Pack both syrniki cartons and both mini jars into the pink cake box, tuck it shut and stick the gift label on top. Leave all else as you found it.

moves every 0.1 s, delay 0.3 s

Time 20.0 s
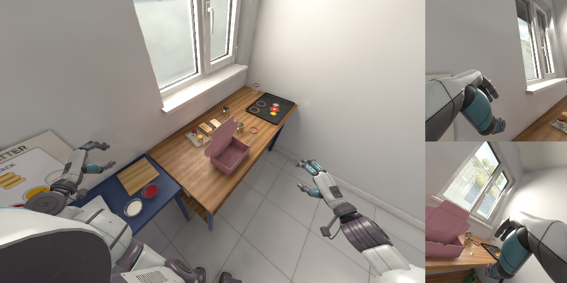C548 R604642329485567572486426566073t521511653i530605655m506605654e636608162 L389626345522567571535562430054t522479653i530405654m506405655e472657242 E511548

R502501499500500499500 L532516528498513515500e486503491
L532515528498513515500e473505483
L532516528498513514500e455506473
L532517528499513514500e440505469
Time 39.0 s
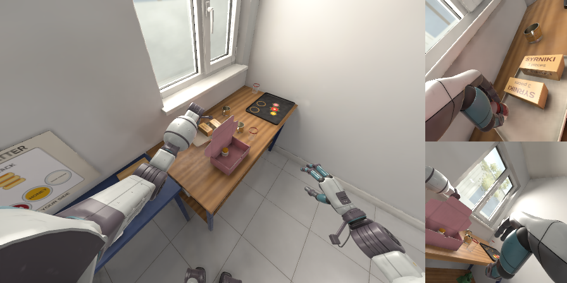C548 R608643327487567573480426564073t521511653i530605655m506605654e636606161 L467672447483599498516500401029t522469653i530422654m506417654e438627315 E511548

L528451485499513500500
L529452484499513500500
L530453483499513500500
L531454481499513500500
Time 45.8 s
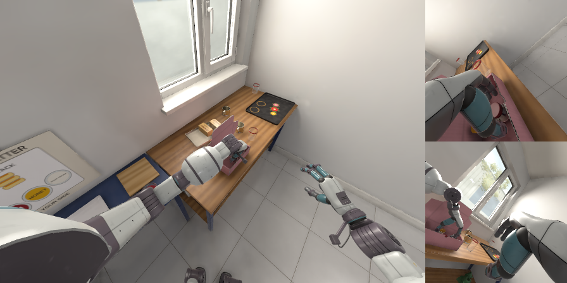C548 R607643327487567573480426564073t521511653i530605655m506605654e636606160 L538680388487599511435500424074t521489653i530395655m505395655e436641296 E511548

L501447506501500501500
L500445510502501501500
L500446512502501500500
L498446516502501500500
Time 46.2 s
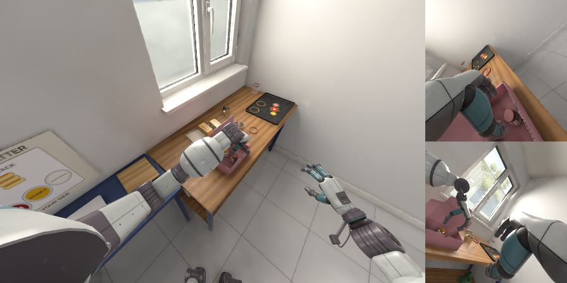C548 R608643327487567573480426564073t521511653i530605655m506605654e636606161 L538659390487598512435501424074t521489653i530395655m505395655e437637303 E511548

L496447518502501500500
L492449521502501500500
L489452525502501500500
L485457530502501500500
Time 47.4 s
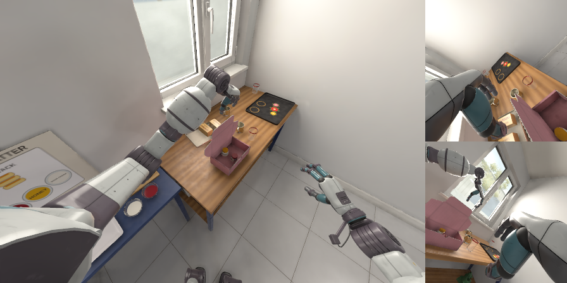C548 R607643327487567573480426564073t521511653i530605655m506605654e636606160 L517616426488597522432508428074t521489653i530395655m505395655e431614326 E511548

L471538530504501500500
L472540528504501500500
L474543525503501500500
L475546523503501499500
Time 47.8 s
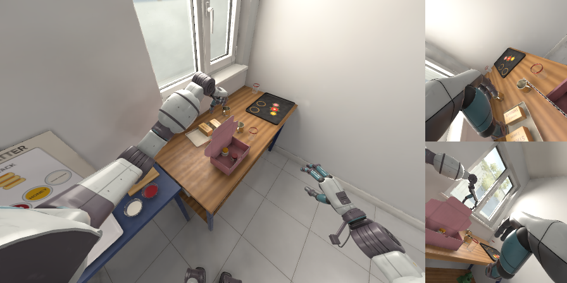C548 R607643327487567573480426564073t521511653i530605655m506605654e636606160 L504629440488596526430511429074t521489653i530395655m505395655e426615324 E511548

L477548521504501499500
L478549519504501500500
L479549517504501500500
L482547515503501500500
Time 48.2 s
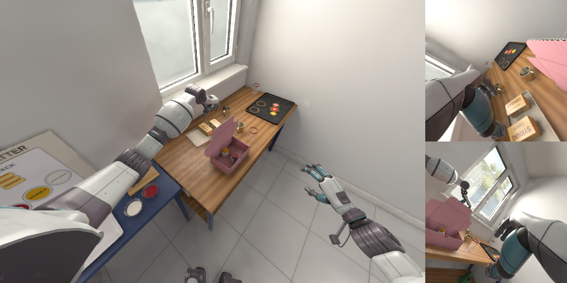C548 R607643327487567573480426564073t521511653i530605655m506605654e636606160 L493648451489595530429514430074t521489653i530395655m505395655e423617322 E511548

L485543512503501500500
L491530508
L495518503
L499506501
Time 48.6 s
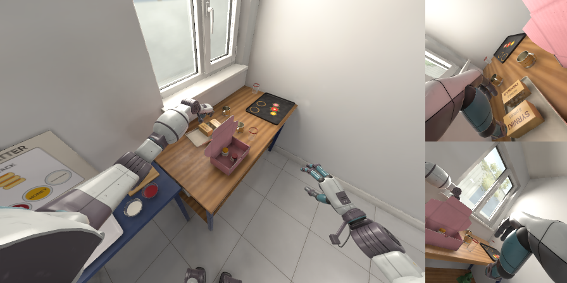C548 R607643327487567573480426564073t521511653i530605655m506605654e636606160 L485667458490594533428516432074t521489653i530395655m505395655e424618321 E511548

hold
hold
hold
L502515497499501498500
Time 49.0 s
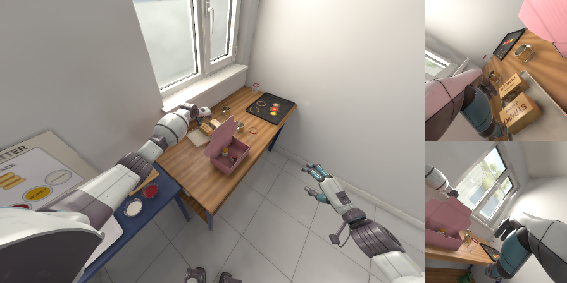C548 R607643327487567573480426564073t521511653i530605655m506605654e636606161 L484671459490593534428517432074t521489653i530395655m505395655e425619321 E511548

L504528495497501497500
L505532494497501497500
L504523497
L503521497
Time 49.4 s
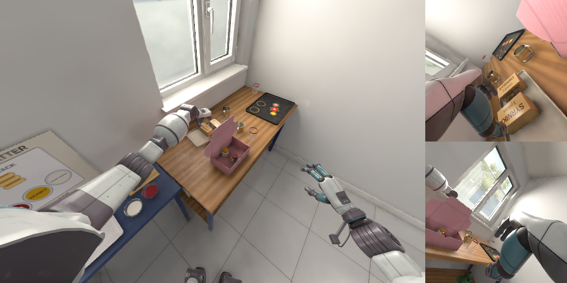C548 R608643327487567573480426564073t521511653i530605655m506605654e636606161 L485677458492594532428517433074t521489653i530395655m505395655e426620320 E511548

L503520496
L502512498
L500504499
hold
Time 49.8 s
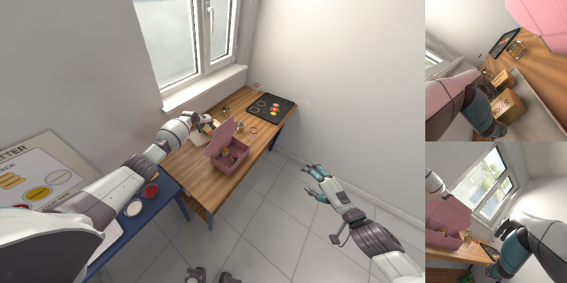C548 R607643327487567573480426564073t521511653i530605655m506605654e636606161 L486687456494595532428518433074t521489653i530395655m505395655e429621319 E511548

hold
Lt500498500i500502500m501502500
Lt500495500i500505500m501505500
Lt500495500
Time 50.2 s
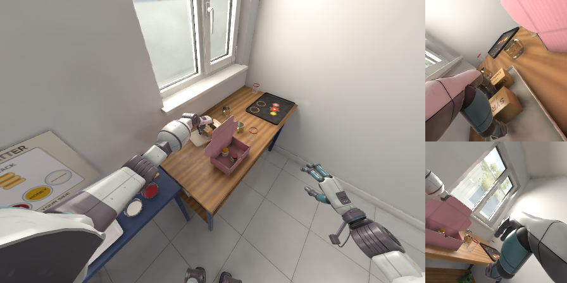C548 R607643327487567573480426564073t521511653i530605655m506605654e636606161 L486688456493595532428518433074t521489653i530395655m505395655e429621319 E511548

Lt500495500i500505500m500505500
Lt500496500i500505500m500505500
Lt500496500i500505500m500505500
Lt500496500i500505500m500505500
Lt500501500i500505500m500505500
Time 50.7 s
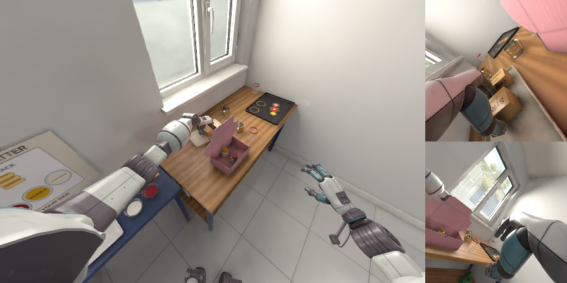C548 R607643327487567573480426564073t521511653i530605655m506605654e636606161 L486688456493595532428517433063t521484653i530401655m506401655e429621319 E511548

Li500505500m500505500
Li500505500m499500500
Li500505500m500499500
Lt500496500i500502500m500502500
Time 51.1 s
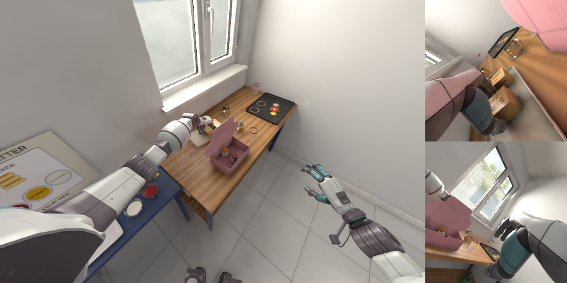C548 R607643327487567573480426564073t521511653i530605655m506605654e636606161 L486688456493595532428518433056t521483653i530407655m506406655e429621319 E511548

Lt501487499i500506499m500505499
Lt501479497i500511497m500508498
L500499500t501477497i500513497m500507498
L500494500t501477496i499515497m500509498
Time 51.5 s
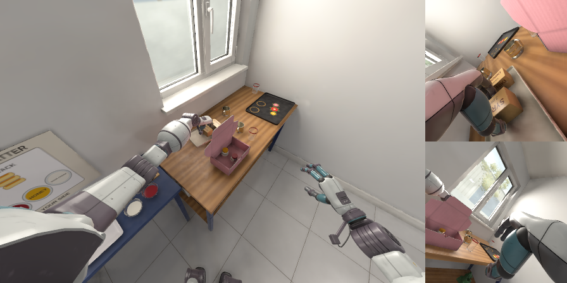C548 R607643327487567573480426564073t521511653i530605655m506605654e636606161 L486688456493595532428517433054t521483653i530410655m506408655e429621319 E511548

L500485501
L500472501
L501461500i500514497e486492503
L502458499e486491504
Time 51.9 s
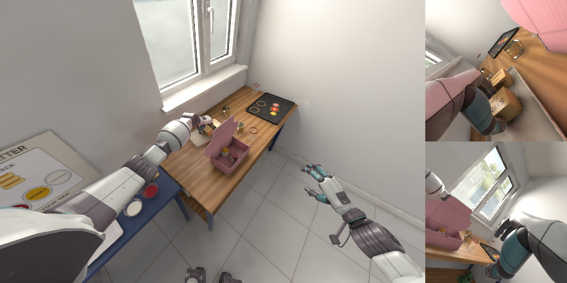C548 R607643327487567573480426564073t521511653i530605655m506605654e636606160 L486685456493595532428517433051t521481653i529411654m506409654e428621319 E511548

L505458500499500500500e492492506
L518460500
L531458502500499500500
L539457502500498500500
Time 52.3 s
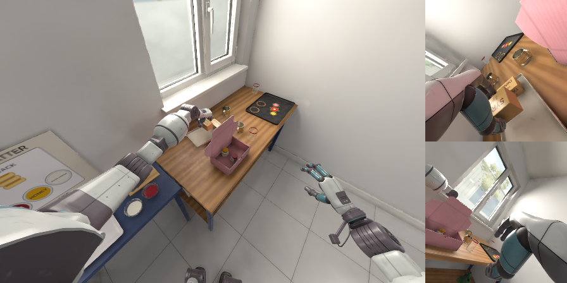C548 R608643327487567573480426564073t521511653i530605655m506605654e636606161 L487669456493595532428517433051t521481653i530411655m505409654e424618321 E511548

L540461500
L540463498500498500500
L540463496
L541464494500499500500
